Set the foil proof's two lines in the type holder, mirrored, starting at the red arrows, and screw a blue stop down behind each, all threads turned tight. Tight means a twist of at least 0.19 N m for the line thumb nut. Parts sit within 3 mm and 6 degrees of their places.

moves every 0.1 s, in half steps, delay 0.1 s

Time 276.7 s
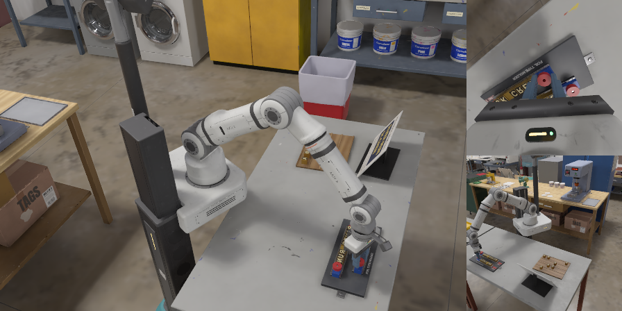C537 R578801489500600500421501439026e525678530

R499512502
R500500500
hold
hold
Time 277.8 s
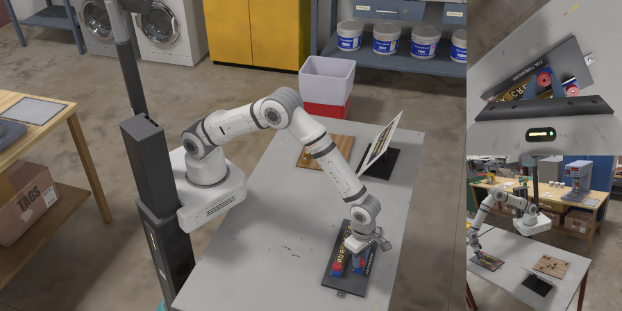C537 R578801489500600500421501439026e525678530

R499504502500584500500
R499502502502602501500
R499502502502612501500
R499502502502616501500
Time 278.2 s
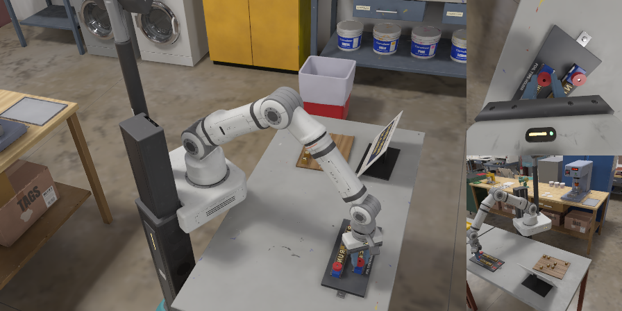C537 R578801489500600500401500488026e525678530

R499502502502616501500
R499502502502614501500
R499502502502614501500
R499502502502616501500
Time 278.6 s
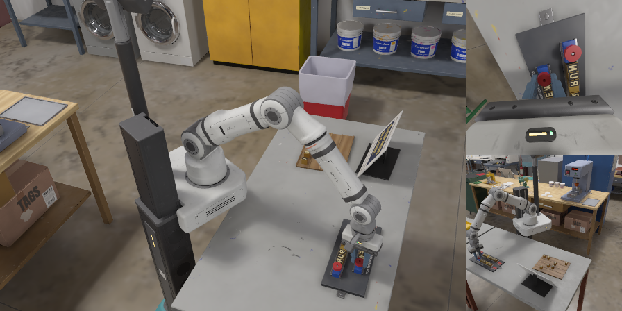C537 R578801489500600500423500564026e525678530

R499502502503616499500
R499502502503614499500
R499502502503614499500
R499502502503614499500
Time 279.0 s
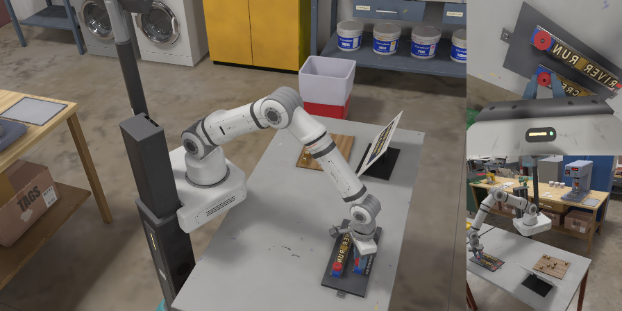C537 R578801489500600500494500600026e525678531

R499502502503614499500
R499502502503614499500
R500502500503614499500
R500502500503616499500
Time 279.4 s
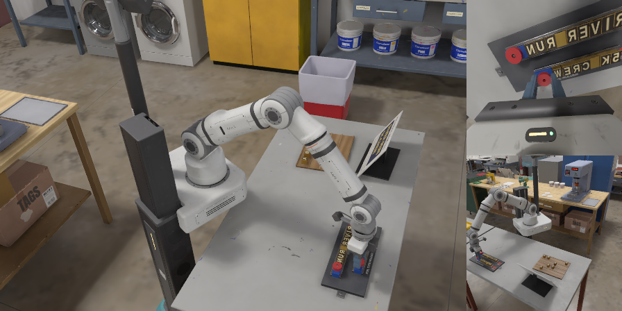C537 R578802489500600500568500573026e525678531

R500502500503616497500
R500502500501614496500
R500502500501614496500
R500502500501614498500
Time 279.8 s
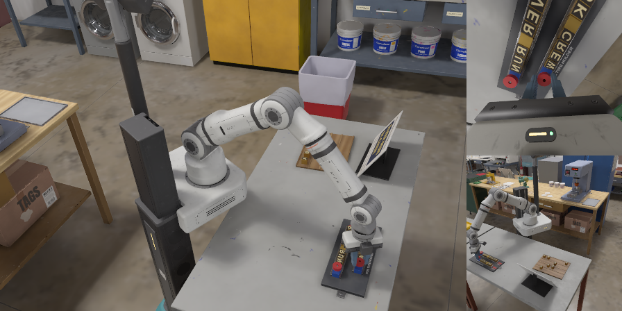C537 R578802489500600501600500501026e525678530

R500502500501614498500
R500502500501614498500
R500502500501614498500
R498502499501614498500
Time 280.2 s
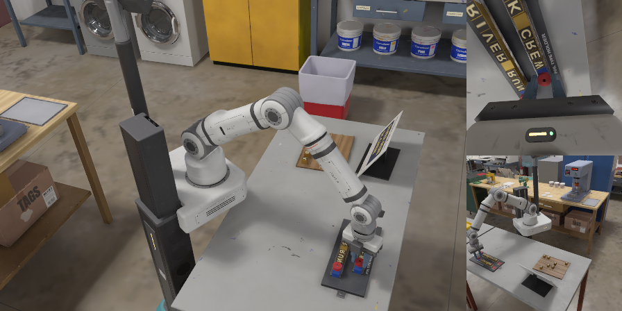C537 R578802489500600501569501428026e525678530

R497502501501614498500
R497502501500612500500
R497502501500596500500
R497502501500574500510
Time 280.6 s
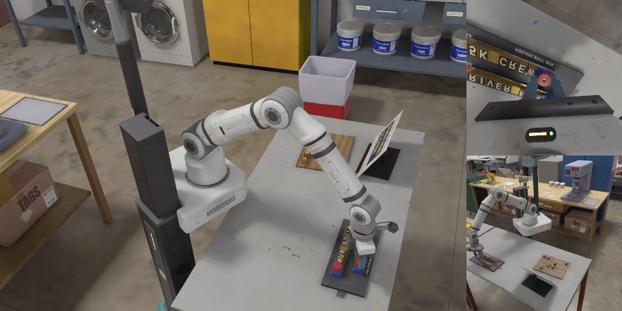C537 R578802489501600500496500400026e525678530

R497502501500544500508
hold
hold
hold
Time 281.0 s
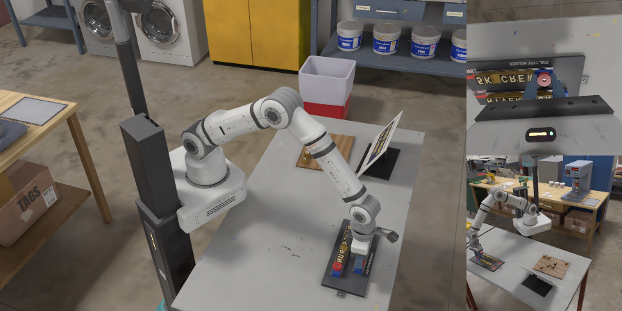C537 R578802489501600500461500408026e525678530

R500500500
hold
hold
R500498500500496500500
R500498500500472500500
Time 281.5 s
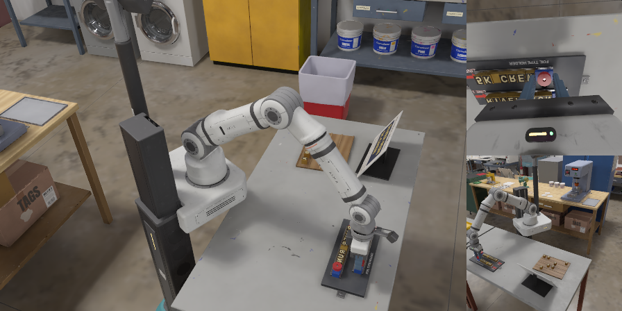C537 R578802489501600500462500408034e525678530

R500498500500444500500
R500500500500416500500
R500500500500398500500
R500500500500390500500
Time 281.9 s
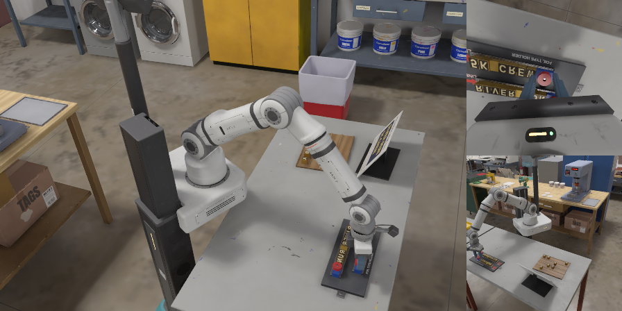C537 R578802489501600500496500400034e525678530

R500500500498386499500
R500500500498386499500
R500500500500386500500
R500498500500386500500
